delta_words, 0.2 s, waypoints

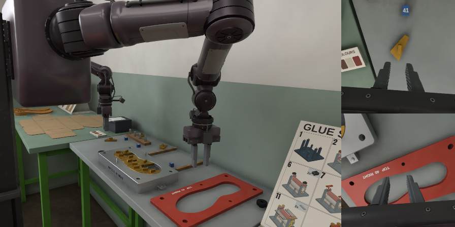R 105 304 755, 0 100 0, 94 0 33, 31. L -328 326 1243, 0 100 0, 38 0 -93, 28. Base. Camera 399, 1 19 98, 100 -3 0

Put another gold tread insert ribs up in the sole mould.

R right 0 tipnear 1 L right 21 down 40 away 7 tipaway 0 B501500500
